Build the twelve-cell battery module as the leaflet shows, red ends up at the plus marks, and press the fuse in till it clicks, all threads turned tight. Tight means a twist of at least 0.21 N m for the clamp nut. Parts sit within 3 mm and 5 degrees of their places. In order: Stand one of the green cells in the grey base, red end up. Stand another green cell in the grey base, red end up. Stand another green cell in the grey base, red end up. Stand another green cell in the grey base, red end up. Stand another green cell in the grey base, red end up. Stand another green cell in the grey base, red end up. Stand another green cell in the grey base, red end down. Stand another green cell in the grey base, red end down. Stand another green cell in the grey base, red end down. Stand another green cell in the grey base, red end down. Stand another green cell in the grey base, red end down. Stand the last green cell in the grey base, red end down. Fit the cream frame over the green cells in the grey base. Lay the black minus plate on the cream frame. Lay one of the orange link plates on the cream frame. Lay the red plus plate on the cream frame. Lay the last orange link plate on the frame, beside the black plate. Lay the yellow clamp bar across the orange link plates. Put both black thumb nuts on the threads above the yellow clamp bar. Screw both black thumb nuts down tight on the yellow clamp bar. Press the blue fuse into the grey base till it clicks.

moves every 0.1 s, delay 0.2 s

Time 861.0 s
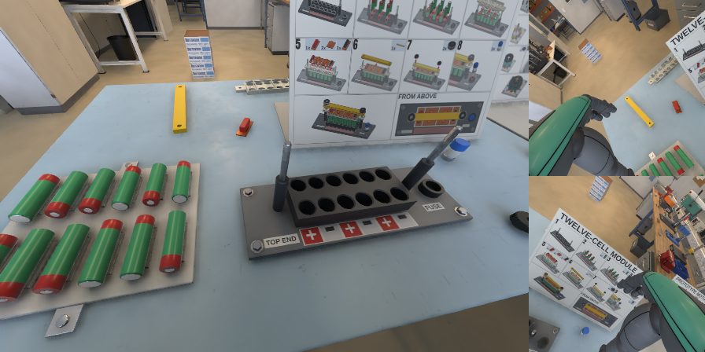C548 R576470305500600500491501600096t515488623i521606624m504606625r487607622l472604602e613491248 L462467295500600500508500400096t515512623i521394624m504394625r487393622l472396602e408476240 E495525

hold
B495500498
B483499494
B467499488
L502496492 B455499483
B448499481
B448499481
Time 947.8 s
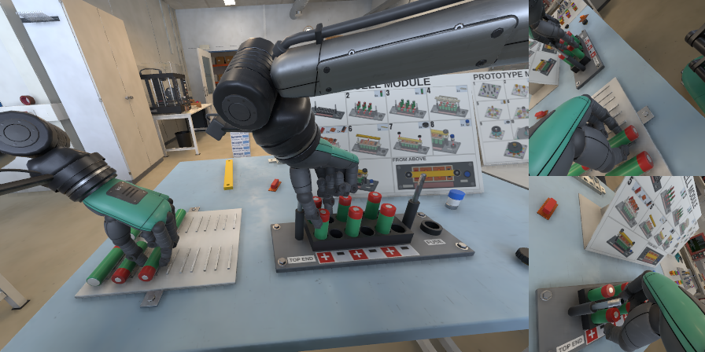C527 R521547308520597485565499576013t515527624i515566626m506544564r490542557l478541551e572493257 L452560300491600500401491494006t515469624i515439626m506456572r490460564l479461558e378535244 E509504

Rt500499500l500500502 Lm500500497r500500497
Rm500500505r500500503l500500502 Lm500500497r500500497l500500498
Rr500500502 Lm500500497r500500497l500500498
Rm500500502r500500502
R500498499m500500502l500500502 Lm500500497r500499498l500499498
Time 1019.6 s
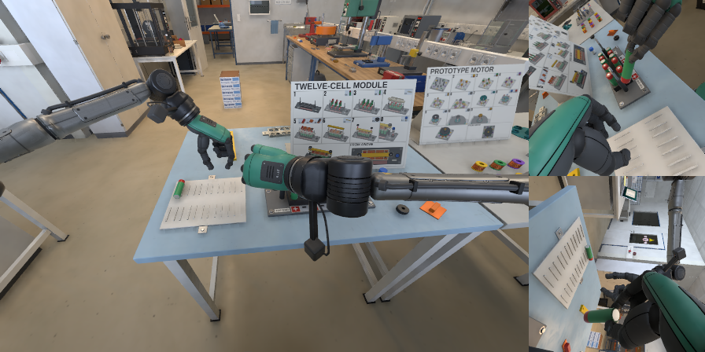C543 R498568328495558581401487503007t515531624i516561626m507545563r490543556l478542551e606532271 L469578348496599489401494487017t514475625i515431625m506457574r490460566l478461559e400535284 E506535

R502498504499502500500 L493502501503500500500t501497500i500501500
R504496509497505501500 L483507502507501501500t501490498i501508499m500500499r500500499
R506495516494509503500 L470512504511502501500t500499500i500502500m500500499r500500499
R509494521492512504500 L460516505515502501500t500495499i500505499e474503473
R512494523491514504500 L454519506518502501500t499504501i499498501m500500501r500500501e472503468
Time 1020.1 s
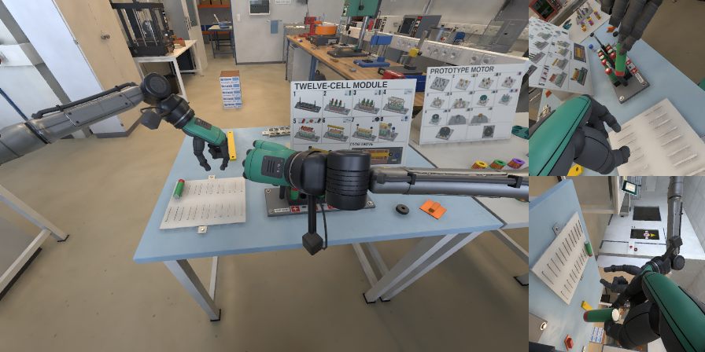C543 R499568331499561579401486509007t517531624i516561626m507545563r490543556l478542551e606531271 L464581348495600496401494488009t515470624i516435625m506457574r490460566l478461559e397536282 E506535

R512494522490514504500 L453520506519502501500r500500501e474504467
R513496520490514504500 L454521505518502501500e477505467
R514497518491515504500 L455520506518503501500t500501500e481504469
R514498516491515504500 L464519505515502501500e487503477
R514498515490515503500 L477519503509501500500
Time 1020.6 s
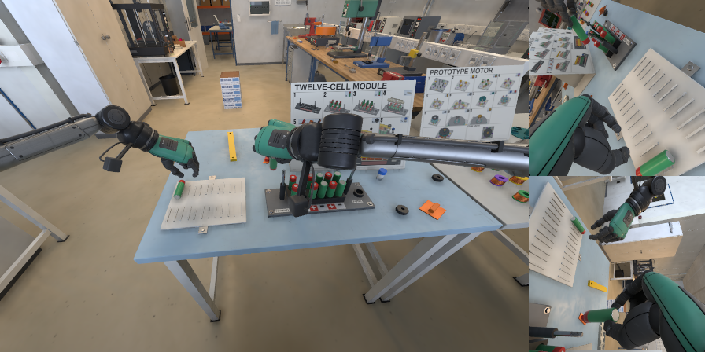C542 R506566342513574566409483537007t517531624i516561626m507545563r490543556l478542551e603529274 L439592353493595529401496490013t515473625i515433626m506457574r490460566l478461559e384538266 E506535

R514500514490515503500 L489515501504501500500
R514500513491515504500
R515502511491515504500
R516502509490515504500
R515503507490514504500
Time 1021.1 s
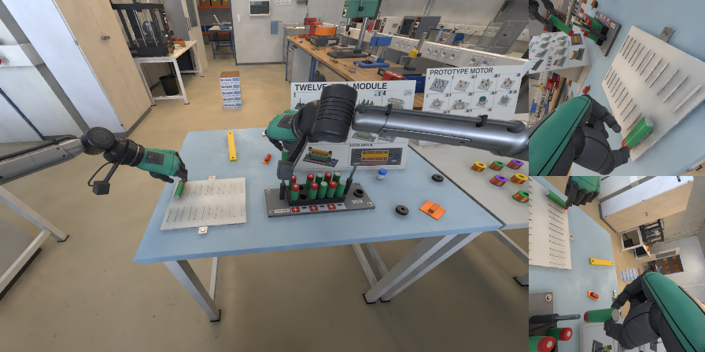C542 R514567349523586546424487564007t517531624i516561626m507545563r490543556l478542551e600527276 L431599355494591541400497492013t515472624i515433626m506457574r490460566l478461559e381540259 E506535

R515504506491514504500
R516505504491515504500e498496501 L500500500
R516506501491514504500e500498500
R514505500492512503500
R510505499494509502500
